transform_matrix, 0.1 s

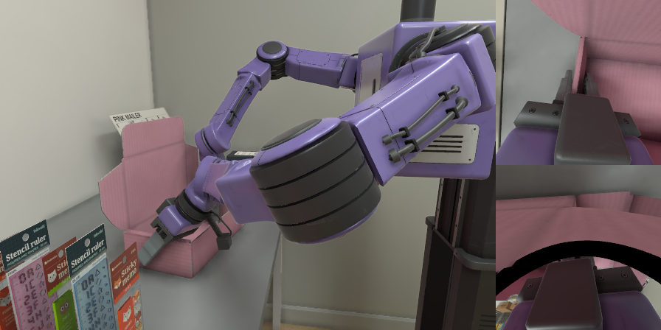R 472 -77 15, 0 1 -100, -9 -100 -1, 11. L 544 162 35, 67 1 -75, -22 -95 -21, 25. Base. Camera 267 735 358, 14 -96 -23, -99 -14 -1
right matrix: 0.995 -0.095 0.004 0.472 -0.095 -0.995 0.010 -0.077 0.003 -0.011 -1.000 0.015; gripper: 0.011
left matrix: 0.713 -0.219 0.666 0.544 -0.302 -0.953 0.010 0.162 0.633 -0.208 -0.746 0.035; gripper: 0.025
base: 0.000 0.000 0.000

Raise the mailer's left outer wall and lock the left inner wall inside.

right matrix: 0.996 -0.090 -0.008 0.475 -0.090 -0.996 0.002 -0.078 -0.008 -0.002 -1.000 0.004; gripper: 0.009
left matrix: 0.717 -0.220 0.661 0.548 -0.274 -0.961 -0.023 0.163 0.641 -0.165 -0.750 0.008; gripper: 0.022
base: 0.000 0.000 -0.001
